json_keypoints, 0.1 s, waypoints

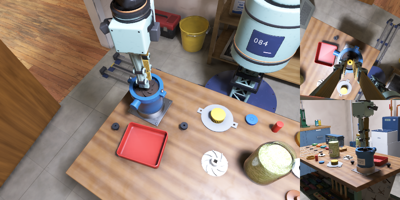R 631 -296 982, 0 0 -100, -95 -32 0, 23. Camera 955 -18 1481, -43 -36 -83, -51 85 -11
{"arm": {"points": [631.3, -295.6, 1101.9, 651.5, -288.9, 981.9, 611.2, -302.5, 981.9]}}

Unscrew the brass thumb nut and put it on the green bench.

{"arm": {"points": [631.4, -295.7, 1102.0, 638.4, -288.4, 982.0, 624.3, -303.3, 982.0]}}
